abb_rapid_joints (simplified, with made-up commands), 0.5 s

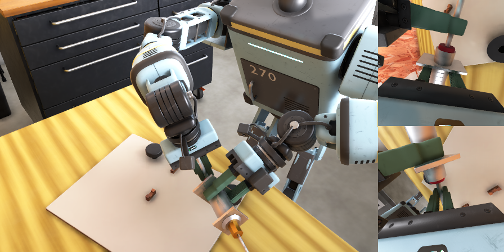R joints 125 -3 -94 51 -60 91 -5, 542 68 94, -26 22 -94, 81 -48 -34, 10. L joints -43 134 65 119 45 -43 154, 589 136 103, 73 -35 -58, -46 38 -80, 38. Torso joints 413. Base. Camera 947 381 648, -58 -51 -63, -66 75 -1
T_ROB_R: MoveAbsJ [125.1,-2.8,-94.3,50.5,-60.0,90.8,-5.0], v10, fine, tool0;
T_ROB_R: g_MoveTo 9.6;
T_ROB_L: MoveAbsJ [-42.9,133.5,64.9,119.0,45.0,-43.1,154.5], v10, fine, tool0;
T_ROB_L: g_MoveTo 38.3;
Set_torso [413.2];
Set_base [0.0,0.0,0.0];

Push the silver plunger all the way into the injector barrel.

T_ROB_R: MoveAbsJ [125.1,-6.5,-93.8,44.4,-60.2,90.4,-6.6], v50, fine, tool0;
T_ROB_R: g_MoveTo 0.4;
T_ROB_L: MoveAbsJ [-43.1,134.2,65.3,120.2,45.0,-42.6,155.1], v30, fine, tool0;
T_ROB_L: g_MoveTo 28.3;
Set_base [0.0,-0.1,0.0];
